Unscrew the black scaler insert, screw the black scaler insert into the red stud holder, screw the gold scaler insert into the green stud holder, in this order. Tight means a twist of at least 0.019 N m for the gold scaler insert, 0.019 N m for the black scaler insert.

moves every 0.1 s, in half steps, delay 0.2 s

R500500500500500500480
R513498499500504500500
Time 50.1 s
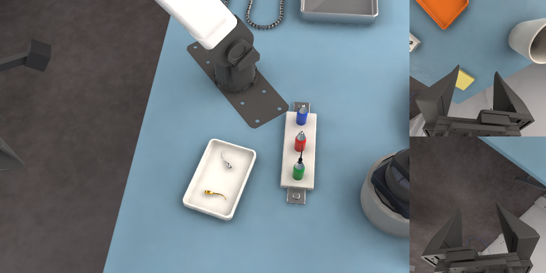C556 R432629334503600501553499415075 L510631209501600501553501415075

R529494496500508500500
R560490497499514498500
R588484495499518498500
R607478497499524498500
R617478501503526497500
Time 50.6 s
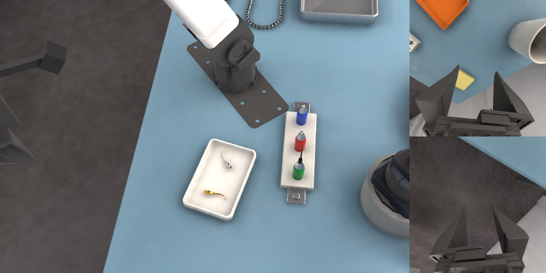C556 R441628333505600502546499411055 L510631209501600501553501415075

R621480504502526495500
R618484503502526495485
R618486503501526493500
R618490503502526490500
R621496504503528483500
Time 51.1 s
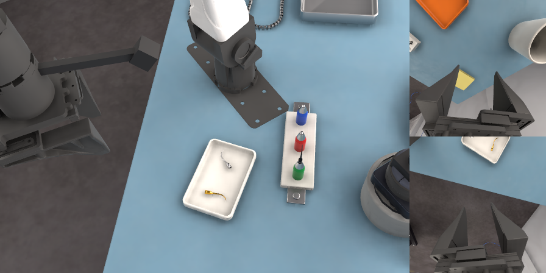C556 R468624333509600502527500404040 L510631209501600501553501415075

R619502505503528477500
R618508503501526473500
R616510499500526471500
R616512498500526471500
R616512498499526470500
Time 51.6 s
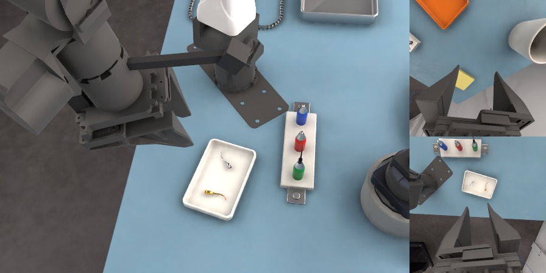C556 R495625333526597500506498400040 L510631209501600501553501415075

R613512501499524470500
R607512504500524471500
R588510504500520476500
R563506504501514482500
R537504503
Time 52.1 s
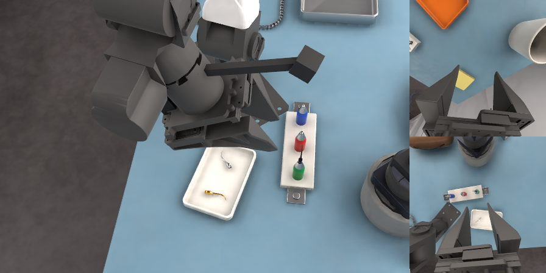C556 R519627333546589492486499401040 L510631209501600501553501415075

R519502502499502494500
hold
hold
hold
R505500502
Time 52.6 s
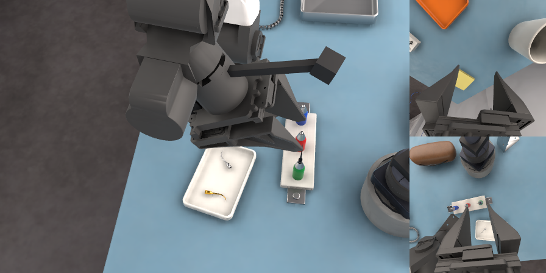C556 R523628333549587491483500401040 L510631209501600501553501415075

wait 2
R504500500499502498492
R504506500499508498500
R504514498498514496500
R506526499498522496500
R511536499497526495492
R509542500497526495500
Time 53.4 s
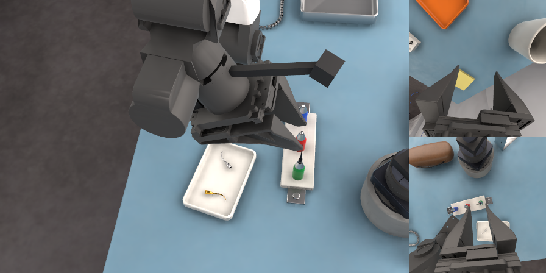C556 R523630333548587487476499403032 L510631209501600501553501415075

R507544501498522496500
R507542501500514496500
R506540504501508497500
R505532502
R503522503
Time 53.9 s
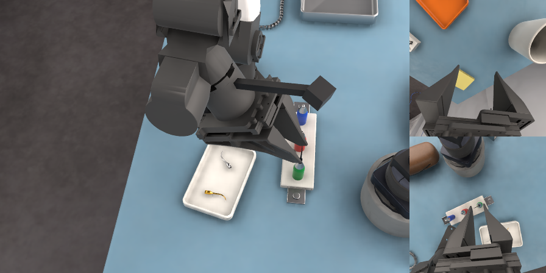C556 R524640333547586479461499408024 L510631209501600501553501415075

R503512503501500497500
hold
hold
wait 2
R503504503501500497476
hold
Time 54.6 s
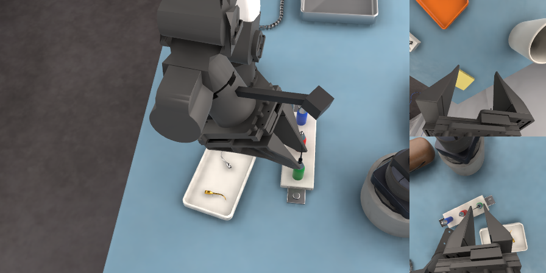C556 R524642333547586479461499408024 L510631209501600501553501415075

hold
hold
R503502505503484497500
R498500501501458497500
R500498500500428500500
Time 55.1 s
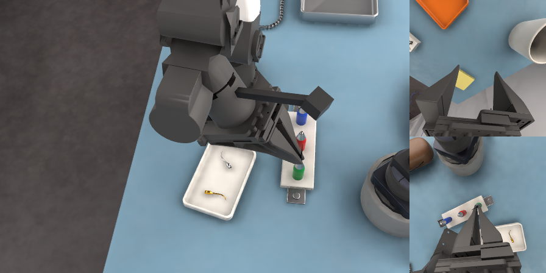C556 R524642333547585479462498407004 L510631209501600501553501415075

R501498502499410503500
R500500500499398503500
R499500498497388503500
R501500497499382503500
R501502497499378503500
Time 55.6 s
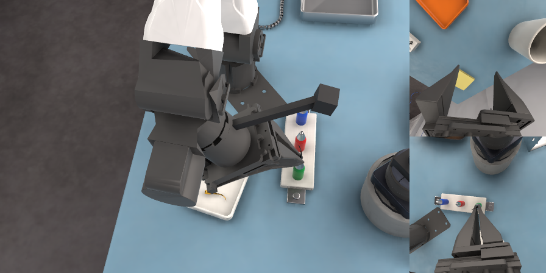C556 R524643333549586514533497406004 L510631209501600501553501415075

R501502497499378503500
R501502497498380501500
R501502497500384500500
R501502497501390502500
R501502497499402503500
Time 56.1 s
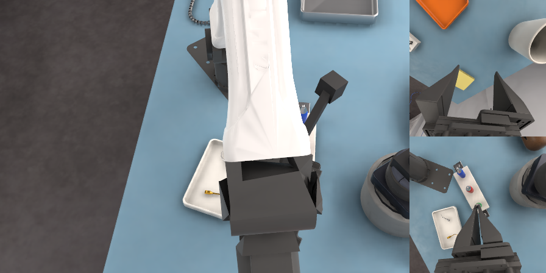C556 R525643333516587548596497474004 L510631209501600501553501415075

R501502497498412501500
R501502497500434500500
R501502497500464500500
R502502499500502500524
R501504497500542500500
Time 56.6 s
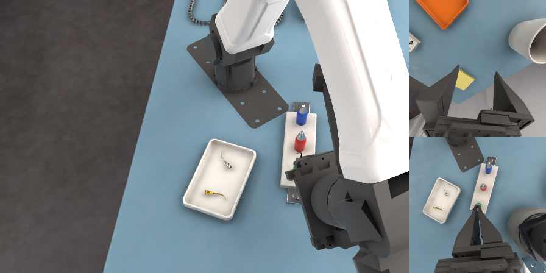C556 R525643333486587547594498533004 L510631209501600501553501415075

R501504497500574500500
R499502498502592499500
R498498501502602499500
R499494498499612498500
R499494498499616498500
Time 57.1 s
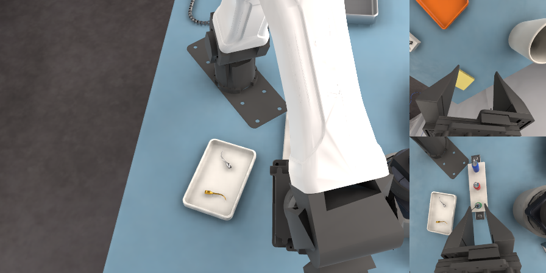C556 R524644333512586549598498478028 L510631209501600501553501415075

R499494498499622498500
R500494500501622497500
R500494500498622496500
R500496500498614496500
R501496502500608496500
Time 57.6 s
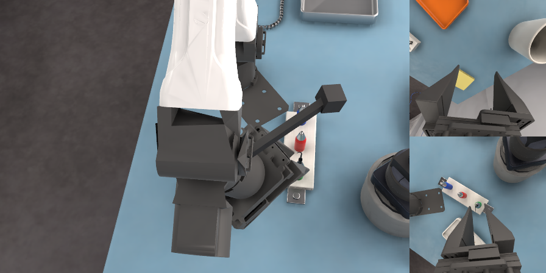C556 R524643332547586517537498407028 L510631209501600501553501415075

R503498501500596496490
R504500505501584497500
R504502505501562497500
hold
R501502502499512498500
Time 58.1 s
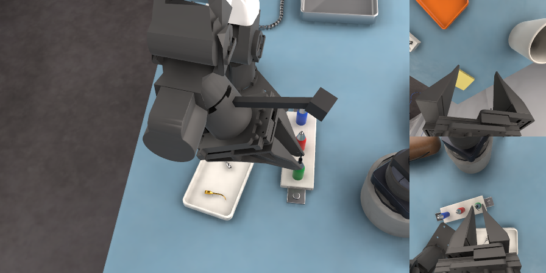C556 R524642333547586481466498406018 L510631209501600501553501415075

hold
R503502503
hold
hold
R501502502501502497482
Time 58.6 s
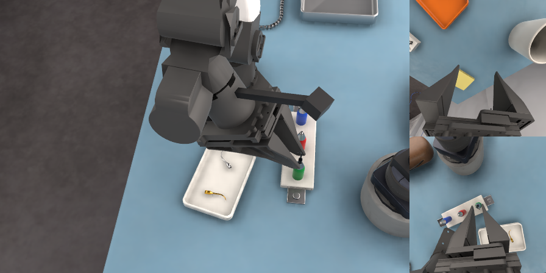C556 R524642333546586478461498408018 L510631209501600501553501415075

hold
hold
R503502503
R503502501501484497500
R500500500499458498500
R503500501501430497500
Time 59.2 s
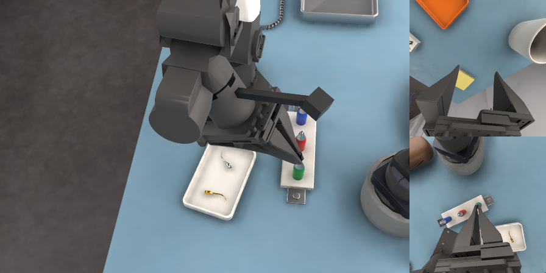C556 R524642333546586478461498408004 L510631209501600501553501415075

R503502503502410499500
R503502503501398502500
R503504501499388503500
R503504501501382502500
R503504501503378501500
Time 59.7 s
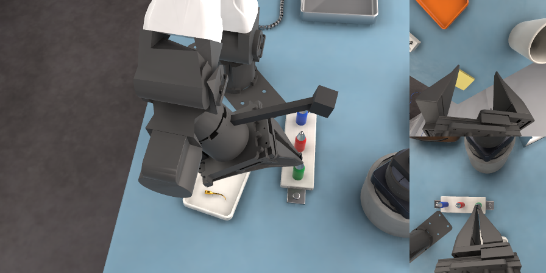C556 R524643333550586510524497403004 L510631209501600501553501415075

R503506501503378501500
R503506501502380499500
R502506504502384499500
R501506502501388502500
R501506502501400502500
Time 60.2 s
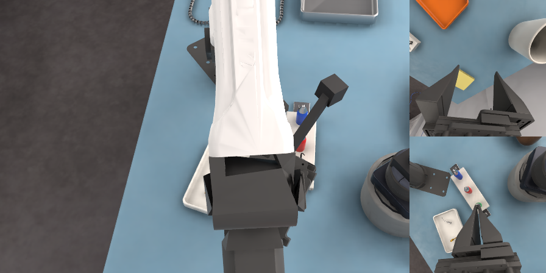C556 R525643333521586546593497464004 L510631209501600501553501415075

R501506502503412501500
R501506502503434501500
R501506502503462501500
R501506502503502501524
R501506502503542501500
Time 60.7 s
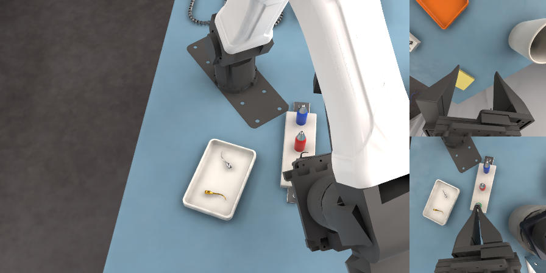C556 R525643333486587548595497531004 L510631209501600501553501415075

R501504502503574501500
R498504501503592501500
R499498498500602500500
R501494497497610499500
R501492497497616499500
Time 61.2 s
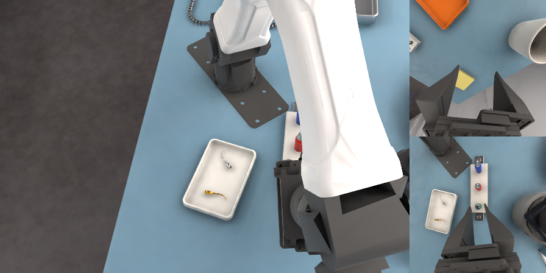C556 R525644333508586551599499487028 L510631209501600501553501415075

R499492498499622498500
R499492498499622498500
R499494498499620498500
R500494500498614496500
R500496500498608496500
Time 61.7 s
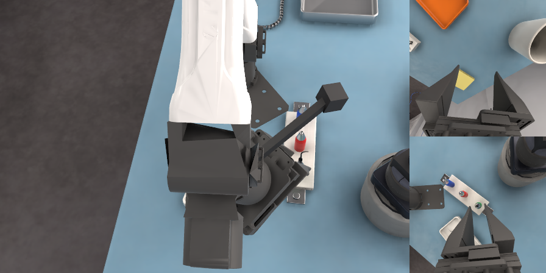C556 R524643332545586522546499411028 L510631209501600501553501415075

R503496503498598496490
R504498505498584496500
R504502505500560496500
R503504503501534497500
R503502501
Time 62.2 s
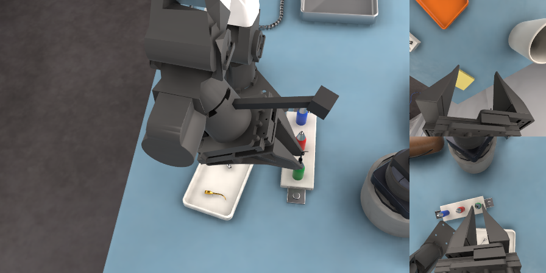C556 R524642333547586482469497405018 L510631209501600501553501415075

hold
hold
hold
R502504504501500497482
hold
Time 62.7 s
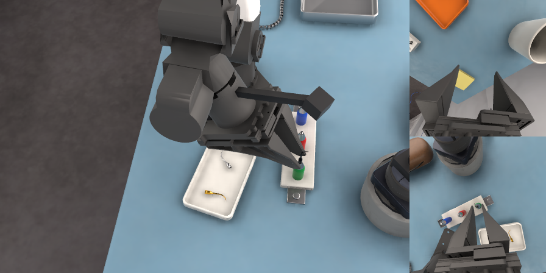C556 R524642332546586478460497408017 L510631209501600501553501415075

hold
hold
R503502503500484500500
R501502502499456498500
R501502502501428497500
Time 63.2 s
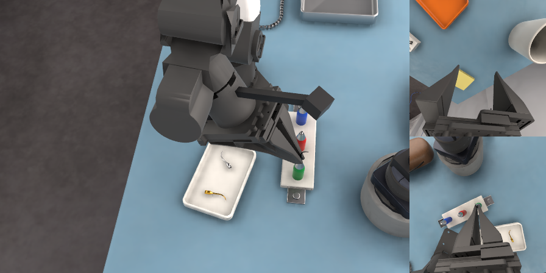C556 R524642333547586478463497407004 L510631209501600501553501415075

R503502501502408499500
R503504503503396501500
R503504501501388502500
R503506501501384502500
R503506501500380500500
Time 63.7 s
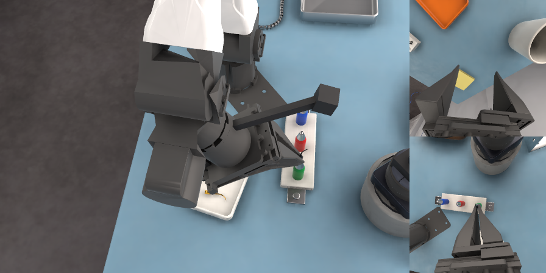C556 R524643333549586515533498406004 L510631209501600501553501415075

R503506501500378500500
R503508501501378502500
R503508501501384502500
R503508501501390502500
R503508501502402499500
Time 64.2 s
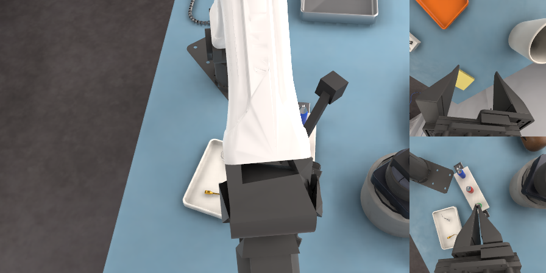C556 R525643333516586548596497473004 L510631209501600501553501415075

R503508501502412499500
R503508501503434501500
R503508501503462501500
R503508501503504501524
R503508501500544500500
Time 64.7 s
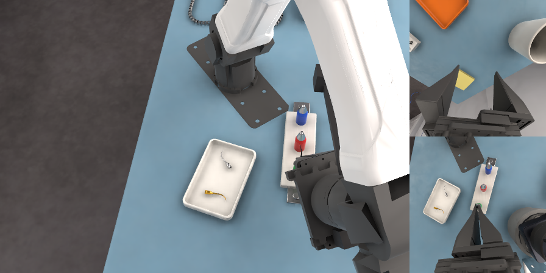C556 R525643333485587548594498533005 L510631209501600501553501415075

R503508501500576500500
R500504500500594500500
R499496498499604498500
R500492496497610499500
R500492496499616498500
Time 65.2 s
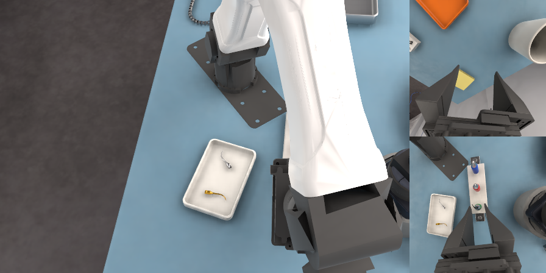C556 R525644333512586550597499478028 L510631209501600501553501415075

R499494498499622498500
R499494498499622498500
R500494500499620498500
R499494498498616496500
R500494500500608496500
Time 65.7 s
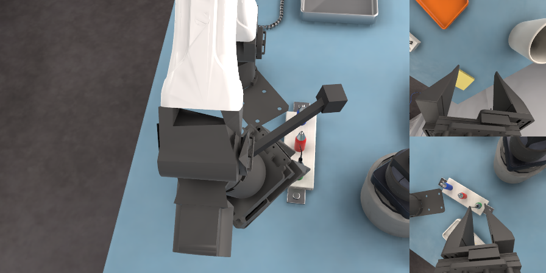C556 R524643332547586518537499407028 L510631209501600501553501415075

R503496501500596496490
R503498503498584496500
R503500503499562498500
R503500503501534497500
R501502502501512497500
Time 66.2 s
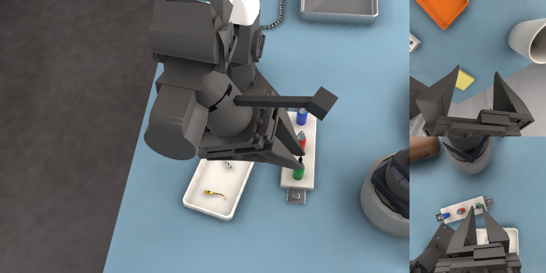C556 R524642333547586480465497406018 L510631209501600501553501415075

hold
hold
hold
R503502501499500498482
hold
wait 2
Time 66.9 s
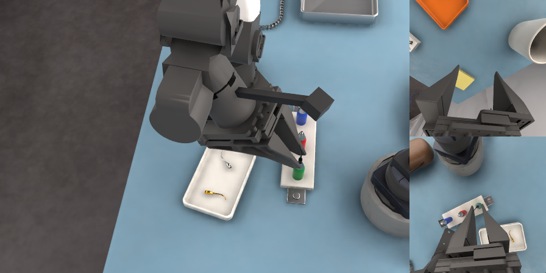C556 R524642333547586478460498408007 L510631209501600501553501415075

R503500501499484498500
R500496500497458499500
R503496501499430498500
R503498503500410500500
R503498501500398500500
